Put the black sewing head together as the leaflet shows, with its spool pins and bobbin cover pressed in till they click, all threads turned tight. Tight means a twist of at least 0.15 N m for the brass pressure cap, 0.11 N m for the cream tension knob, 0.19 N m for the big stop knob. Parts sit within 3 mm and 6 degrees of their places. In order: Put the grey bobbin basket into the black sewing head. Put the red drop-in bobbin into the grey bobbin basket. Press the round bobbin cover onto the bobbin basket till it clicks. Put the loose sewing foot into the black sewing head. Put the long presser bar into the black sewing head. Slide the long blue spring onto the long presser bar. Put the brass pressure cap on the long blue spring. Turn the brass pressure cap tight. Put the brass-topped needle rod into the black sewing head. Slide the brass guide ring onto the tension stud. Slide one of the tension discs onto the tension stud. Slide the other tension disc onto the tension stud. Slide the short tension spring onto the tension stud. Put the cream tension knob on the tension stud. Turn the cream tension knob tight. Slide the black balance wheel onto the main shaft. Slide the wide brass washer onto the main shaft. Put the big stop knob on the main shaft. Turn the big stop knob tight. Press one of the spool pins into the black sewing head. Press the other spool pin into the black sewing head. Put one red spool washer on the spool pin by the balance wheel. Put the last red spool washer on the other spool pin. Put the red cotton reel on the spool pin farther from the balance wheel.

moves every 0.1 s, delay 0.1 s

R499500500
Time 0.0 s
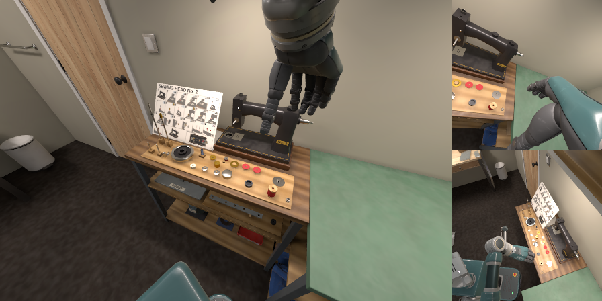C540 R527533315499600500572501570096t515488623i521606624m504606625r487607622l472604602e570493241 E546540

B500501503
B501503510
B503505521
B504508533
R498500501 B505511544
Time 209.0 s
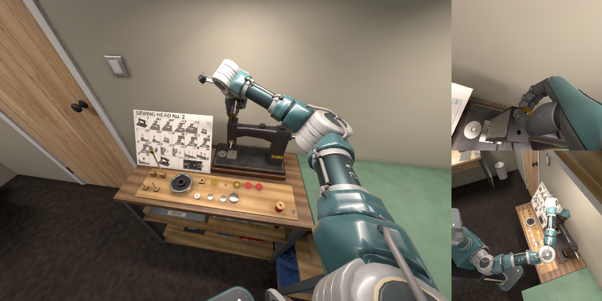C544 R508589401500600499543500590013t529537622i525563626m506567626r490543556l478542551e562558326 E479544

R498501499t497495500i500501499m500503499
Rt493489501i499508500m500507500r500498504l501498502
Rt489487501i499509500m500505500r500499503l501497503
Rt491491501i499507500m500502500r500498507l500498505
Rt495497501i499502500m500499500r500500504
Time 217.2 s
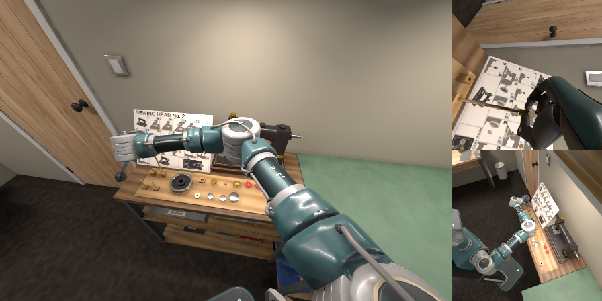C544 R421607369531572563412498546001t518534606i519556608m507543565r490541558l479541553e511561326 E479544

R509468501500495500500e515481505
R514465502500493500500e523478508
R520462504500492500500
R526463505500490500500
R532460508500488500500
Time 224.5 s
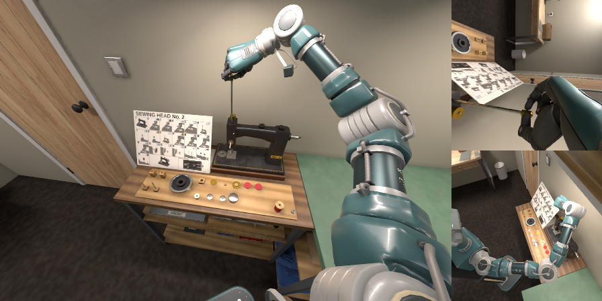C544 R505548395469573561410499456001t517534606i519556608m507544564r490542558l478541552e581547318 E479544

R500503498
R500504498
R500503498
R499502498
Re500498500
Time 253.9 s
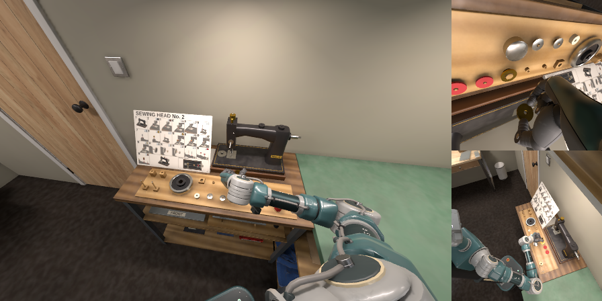C544 R513633357538525589435576507015t518525607i517566608m506544567r490541560l478541555e585606294 E479544

R488484517502491482500
R488483518503491483500
R488484519503491483500
R489485520503491484500
R490486522502491485500
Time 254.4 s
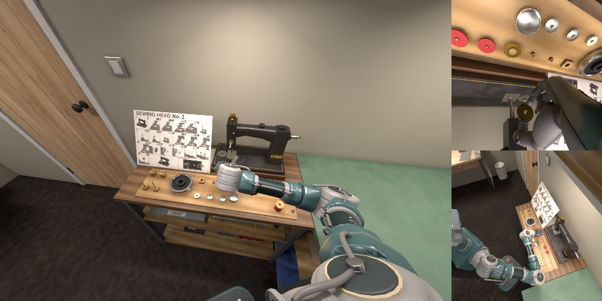C544 R507624367528511595460592501015t518525607i517566608m506544567r490541560l478541555e576603304 E479544

R494488524502493489500
R497492524501496492500
R499495515
R499497505500499499500
R500499499
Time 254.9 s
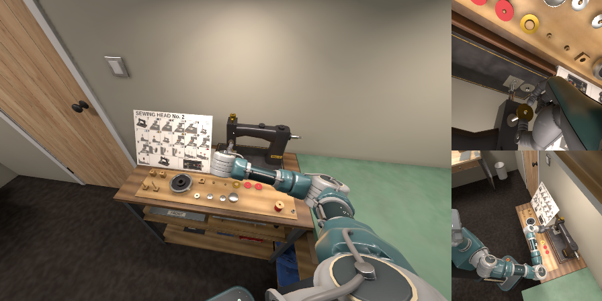C544 R504620377521505598475597500015t518525607i517566608m506544567r490541560l478541555e573600308 E479544

hold
R500500499501500500500
R500500502502500500500
R502500505503500499500t498502498i501496498m500500501
R502499507
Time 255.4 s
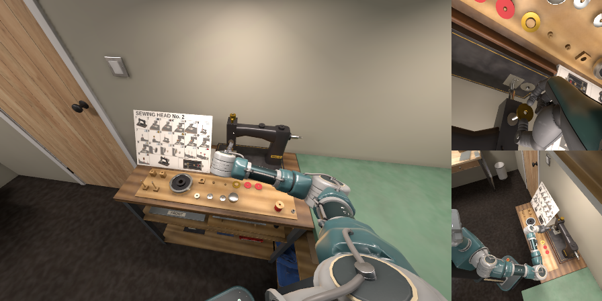C544 R505620378520504598474597502015t518525607i517566608m506544567r490541560l478541555e574600308 E479544

R502499509
R501499514501500500500
R502500519
R502499517
R502499512t500501499i500497498
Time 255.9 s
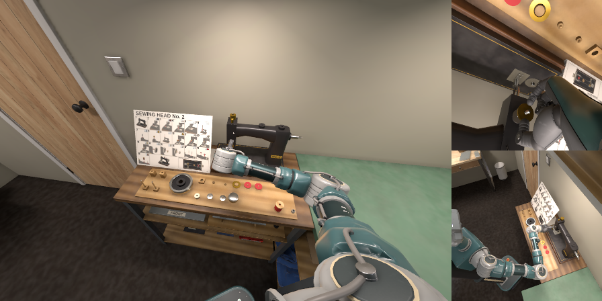C544 R506620386521501598475597504015t516525607i518566608m506544568r490541560l478541555e573599309 E479544

R501499506t500501500i500499500
R500499503t500499500i500501500
Rt500498500
Rt500497500i500502500
Rt500497500i500505500m500500501r500500501
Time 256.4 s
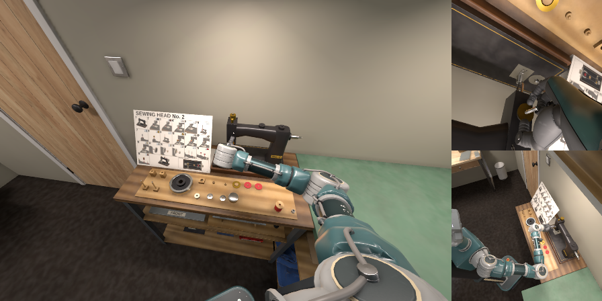C544 R507620389520501598475597504017t516524607i517567608m506544568r490541560l478541555e573598310 E479544

Rt500495500i499508500m500500503r500500502l500500502
Rm500500505r500500503
hold
R499500492m500500503r500500502l500500502
R497500481r500500502
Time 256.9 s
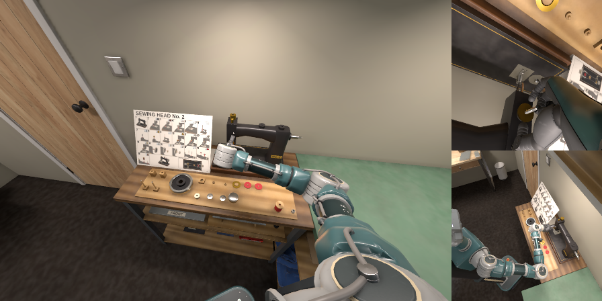C544 R506620389520501598475597504026t516518607i516575608m506544573r490541563l478541557e573598310 E479544

R493501468499500502500t500502499i500498499r500499503l501498502
R490504458498500505500t500505499i500495499m500500498r500499500l501499500
R488510458495499508500t500501500i500499500m500500501r500499501l501499501
R487517467493498513500t500502499i500498499m500500499r500500499l500500499
R486519476490497515500t500499500i500501500m500500501r500500501l500500501
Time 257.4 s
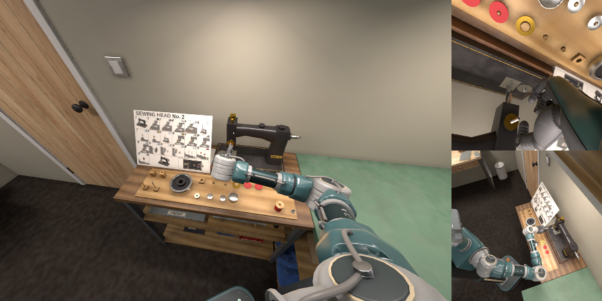C544 R502623372519508598467594499022t516521606i517573607m506544573r490540565l479539559e576603305 E479544

R486520479488498515500
R487517480486499514500
R488514482484500512500
R489511483482501510500
R489510484481501508500
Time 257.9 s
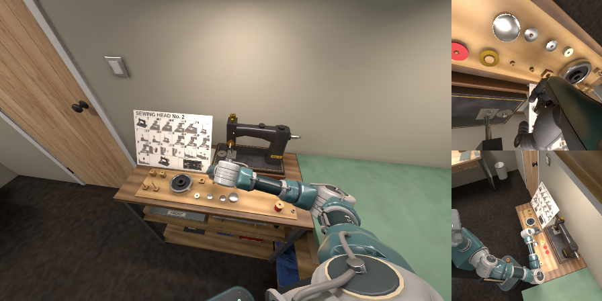C544 R496633362513535593445581477023t516521606i517573607m506544574r490540566l479539559e577605302 E479544

R490509485481502507500
R491508486481502506500
R491506487481502505500
R491506487481502505500
R492506488480502505500
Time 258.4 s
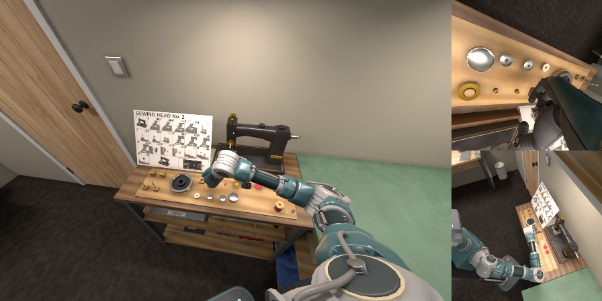C544 R491639354510565575436562455023t516521606i517573607m506544574r490540566l479539559e573606304 E479544

R492506488480502504500
R492504489480502503500
R492504489480502503500
R493504490480502503500
R493505489480502503500
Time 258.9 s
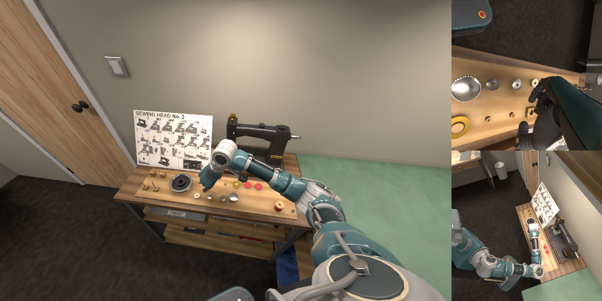C544 R487643347507588547430538440023t516521606i517573607m506544574r490540566l479539559e567607306 E479544

R493506489481502503500
R493507490481502503500
R494509490481502502500
R493512491481502502500
R494517492484502502500
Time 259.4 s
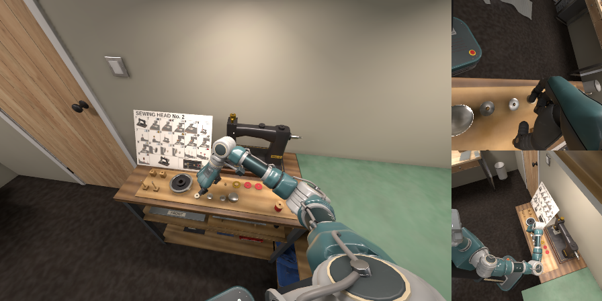C544 R484647341504599514426512433023t516521606i517573607m506544574r490540566l479539559e561609307 E479544

R496522494488502502500
R498519495493501501500
R499510497
hold
hold
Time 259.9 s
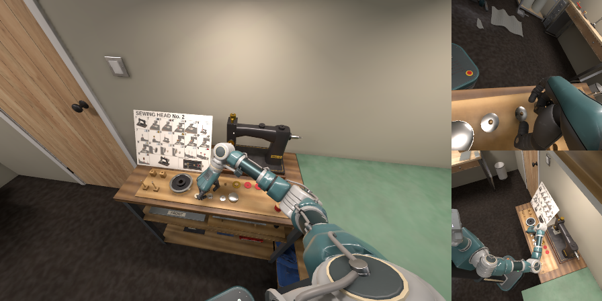C544 R482655339501600499425500434023t516521606i517573607m506544574r490540566l479539559e558612306 E479544

R499505498
R498510498t500503500i500498500m500500499r500500499l500500499
R498511499t500502500m500500501r500500501l501500500
R499508500t500502500m499500500r500500499
R500505499i500498500m500500501r500500501l500500501
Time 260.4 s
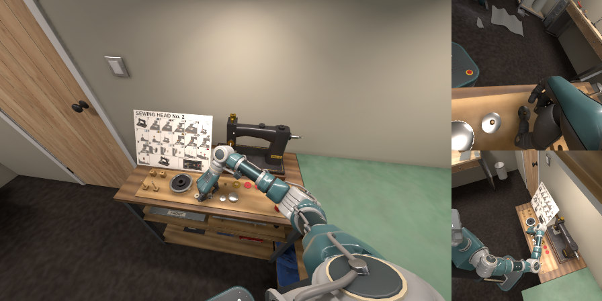C544 R482659339501600499425500434020t516523606i517571607m506544574r490540566l479539559e557613305 E479544

R500503499501500500500t501504500i501495500
R500501499
Rt501503500i501496500
Rt500502500i500496500
Rt500502500i500496500
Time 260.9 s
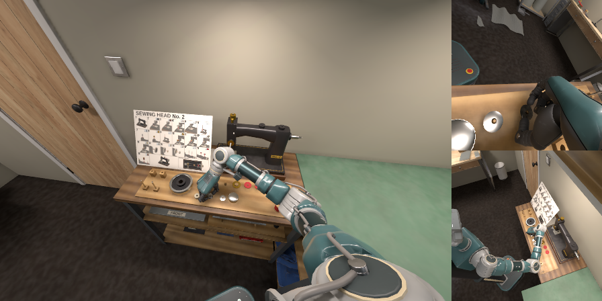C544 R482660339501600500425501434013t517527606i518565607m506544574r490540566l479539560e557613305 E479544

R499500499t500499500i499500500
Rt500501499i500498499m500500499r500500499l500500499
Rt500503499i501497499m500500497r500500497l501500497
Rt500504499i500496499
Rt500502499i500497499m500500497r500500497l501500497
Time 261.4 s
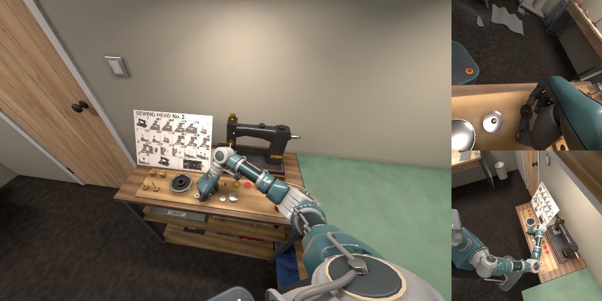C544 R482660339501600500425501434012t517527606i518565608m507544572r490540564l479539558e557613305 E479544

Rt500501499m500500497r500500497
Rm500500497l500501498
Rr499501498
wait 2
R500496499
R500492499
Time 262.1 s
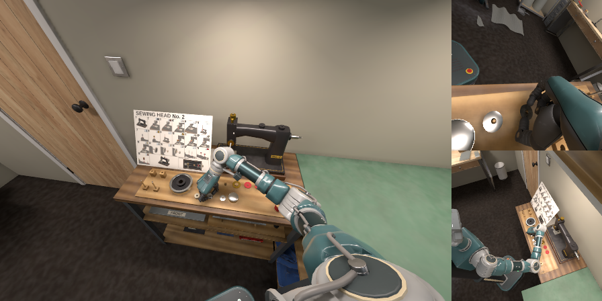C544 R482660339501600500425501434012t518527606i517565608m507544568r490541561l479540555e557613305 E479544

R500490499
R500489499
R501484499502499500500
R502480501506499500500
R505481503511498499500
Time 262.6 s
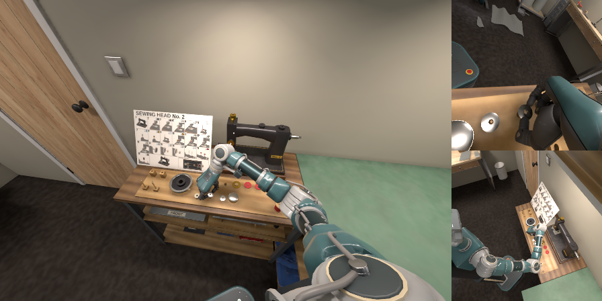C544 R482654339501600502425502433012t517527606i518564607m507544568r490541561l479540555e559611306 E479544

R508485504515497498500
R510488505517496497500
R511490506518496497500
R511492507519496497500
R511493506520495498500
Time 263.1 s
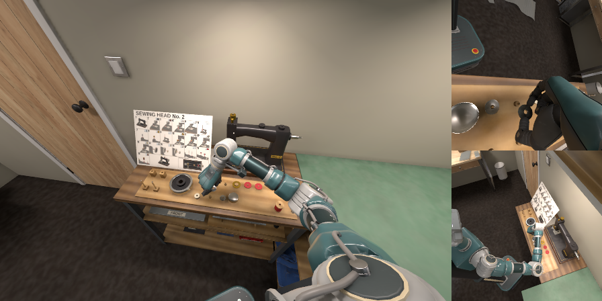C544 R487647343504595530430524433012t517527606i518564607m507544568r490541561l479540555e567608305 E479544

R511493506520495497500
R511492507520496497500
R510491509520496496500
R510491509520496495500
R510490509520496495500
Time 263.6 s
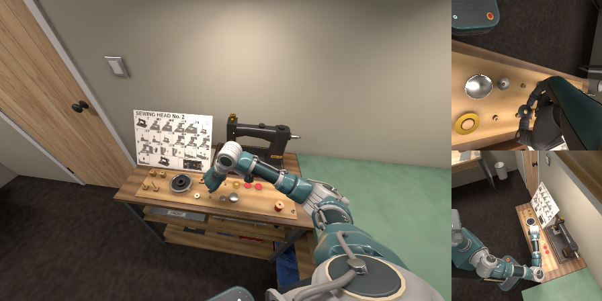C544 R493642349506579561437550441012t517527606i518564607m507544568r490541561l479540555e575605304 E479544

R510490509519496495500
R510489510519497494500
R509489511519497493500
R508488512519498493500
R508486513519498492500
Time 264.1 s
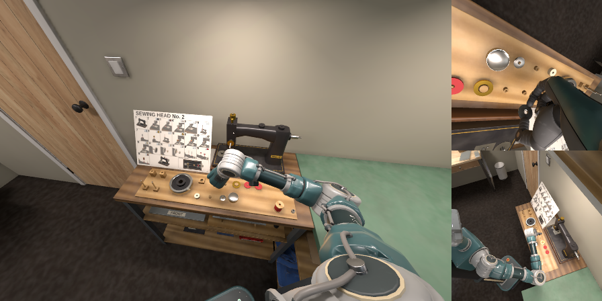C544 R498636356508553584447574458012t518527606i518564607m507544568r490541561l479540555e580602302 E479544

R507485513519499491500
R506484514519499490500
R505483515518500489500
R505482516517501489500
R505481520516501489500
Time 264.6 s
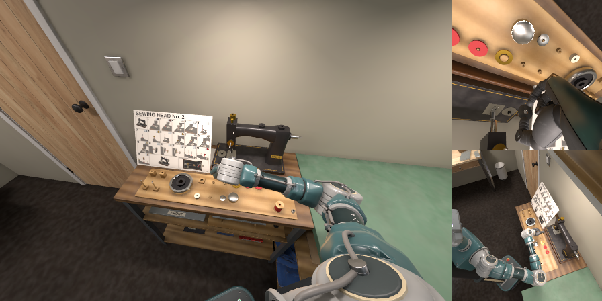C544 R502627365512522597462591485012t518527606i518564607m507544568r490541561l479540555e579601304 E479544

R505483523515501490500
R505487525511501492500
R504492524507501495500
R502496516
hold
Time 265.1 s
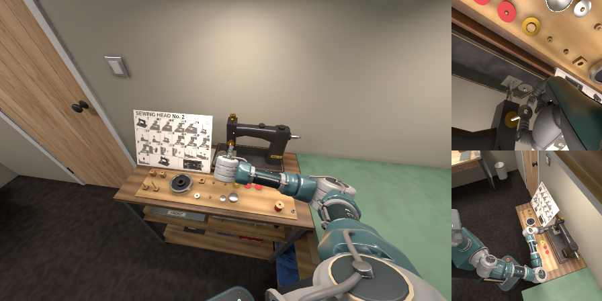C544 R505620377516500599475597504012t517527606i518564607m507544568r490541561l479540555e576600307 E479544

R500499499
hold
hold
hold
R499500500500502500500
R498500501500504500500
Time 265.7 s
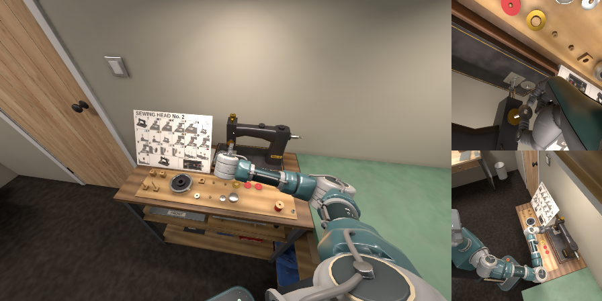C544 R505620378516500599475597504012t518527606i518564607m507544568r490541561l479540555e576600307 E479544

R497499502500505500500
R497499503499505500500
R499499505499505500500
R501499508
R502499514
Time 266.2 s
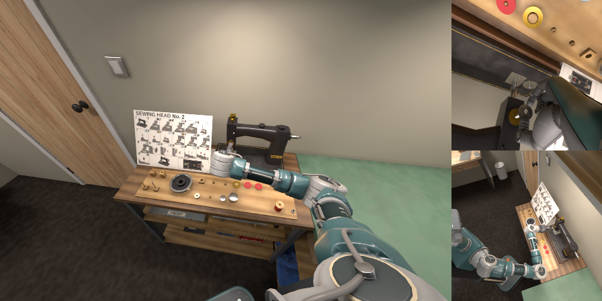C544 R505620380524501597475597505012t518527606i518564607m507544568r490541561l479540555e572601309 E479544

R503499518
R502499517
R501499512
R500499507i500499500
R500500503t500499500i500501500
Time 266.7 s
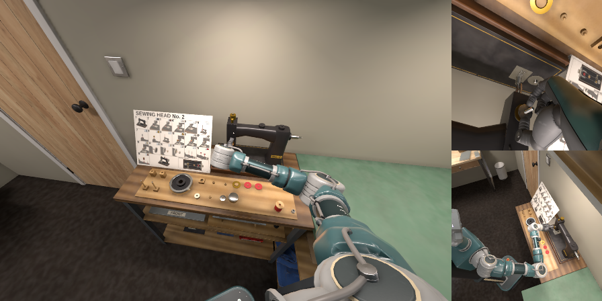C544 R506620388524502597475597505011t517527606i518564607m507544568r490541561l479540555e571599310 E479544

Rt500498500i500502500
Rt500497500i500502500
R500499499t499494501i499507500m500500502r500500502l500500502
Rt499496500m500500504l500499503
Ri499505500m500500504r500500503
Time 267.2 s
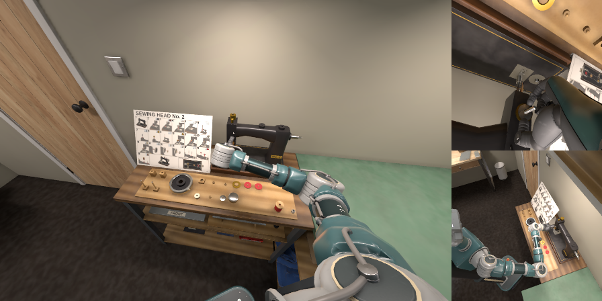C544 R506620389524502597475597505019t517522607i517569608m507544569r490541562l478540556e571599310 E479544

Rm500500503l500499503
R498499492m500500502r500500502
R497499480r500500502
R495501468499501502500t500499500i500501500
R494503461497504505500l501500500
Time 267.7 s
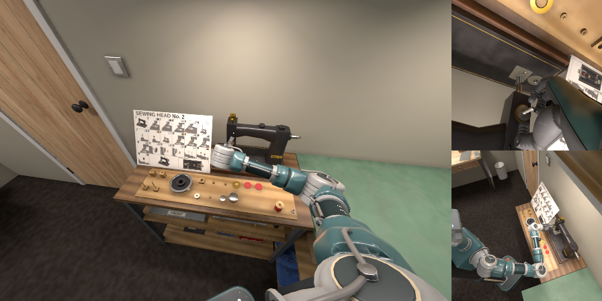C544 R506620384524502597475597504022t516521606i517572608m507544574r490541565l478539559e572600309 E479544

R493506464495506509500
R493509472494508512500
R494511480493510515500
R495512483492510516500
R496512484492510516500
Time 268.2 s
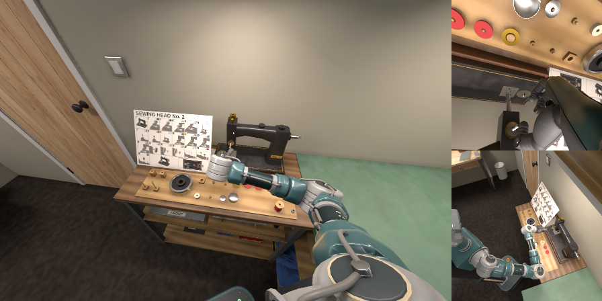C544 R503625370535517592457590500023t517521606i517573608m507544574r490541566l479539559e570606305 E479544

R497511485492510516500
R496511485492510516500
R496511486492510515500
R496510486492511515500e497513488
R497509487492512515500
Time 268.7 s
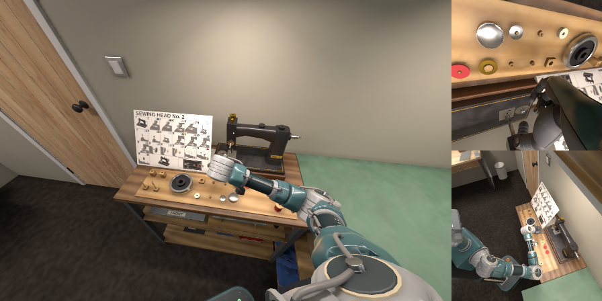C544 R502632362542540581433574498023t517521606i517573608m507544574r490541566l479539559e569612300 E479544

R497509487492512516500
R497508488493512515500
R497508488493512515500
R497507488493512514500
R498507488493512514500
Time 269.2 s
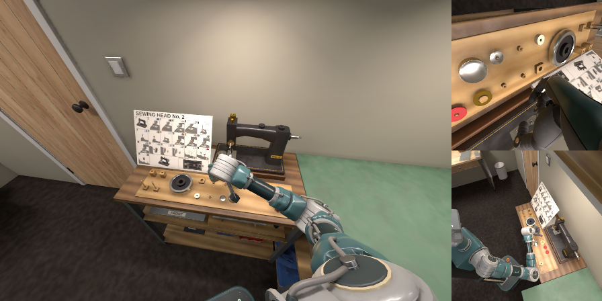C544 R500638355544562564416554506023t517521606i517573608m507544574r490541566l479539559e568618294 E479544

R498507488493513514500
R498506489493513514500
R497505490493513514500
R498505490493514513500
R498505490493514513500
